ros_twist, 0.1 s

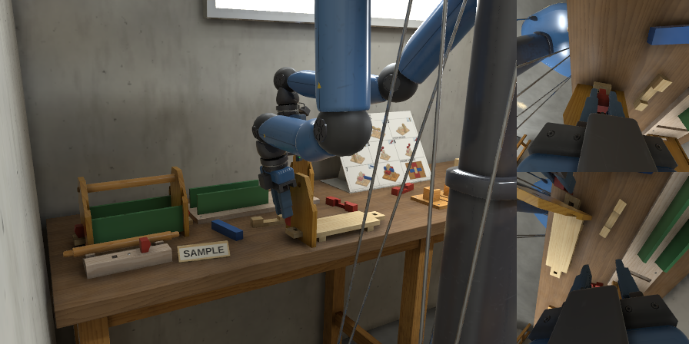R 507 57 190, -13 0 -99, 80 59 -11, 46. L 350 160 87, 0 -21 -98, 100 4 0, 21. Base. Camera -584 664 457, 88 -41 -24, -42 -91 0

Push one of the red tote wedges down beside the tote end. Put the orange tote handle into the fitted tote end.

right_twist: {linear: {x: 0.049, y: -0.062, z: 0.016}, angular: {x: -0.10, y: -0.10, z: -0.98}}
right_gripper: {position: 0.046}
left_twist: {linear: {x: -0.001, y: -0.074, z: -0.040}, angular: {x: -0.04, y: -0.03, z: -0.04}}
left_gripper: {position: 0.000}
cmd_vel: {linear: {x: 0.000, y: 0.000}, angular: {z: 0.00}}
